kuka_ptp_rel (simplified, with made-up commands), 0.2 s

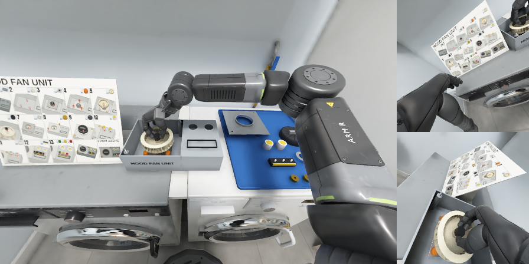R joints 117 31 -105 96 98 -47 13, 532 -21 90, 0 -1 -100, 60 80 -1, 18, tips 15 30 124, 24 64 125, 6 64 125, -10 41 58, -21 40 53. L joints 125 100 -75 123 97 -92 20, 332 422 203, 0 0 -100, -100 9 0, 96, tips 15 12 123, 21 -106 124, 4 -106 125, -13 -107 122, -28 -104 102. Torso joints 202. Base. Head -20 35. Camera 143 -28 443, 68 -28 -67, -34 -94 5

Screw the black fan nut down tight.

R: PTP_REL {A1 3.63, A2 -2.66, A3 -3.52, A4 4.02, A5 -12.18, A6 -3.94, A7 28.29}
R: GRIP(3.9)
L: PTP_REL {A1 -0.11, A2 0.07, A3 -0.16, A4 0.07, A5 -0.09, A6 0.18, A7 -0.02}
SET_torso({t1 0.9})
